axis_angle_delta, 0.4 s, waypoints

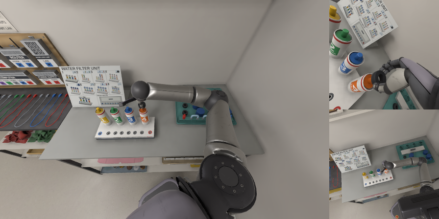R 524 -134 221, 0 0 -100, 97 -25 0, 33, tips 12 16 105, 21 61 106, 5 62 105, -8 36 47. Base. Head -31 52. Camera 116 -40 675, 53 -32 -78, -51 -86 0

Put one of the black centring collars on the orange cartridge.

position: -0.2 0.2 -0.6; rotation: -0.84 -0.55 0.01 1.0; gripper: 1.8; thumb: 0.0 0.9 -0.1; index: -0.1 -0.3 0.0; middle: 0.0 -0.5 -0.1; ring: 0.0 -0.1 0.0
base: 0.0 0.0 0.0
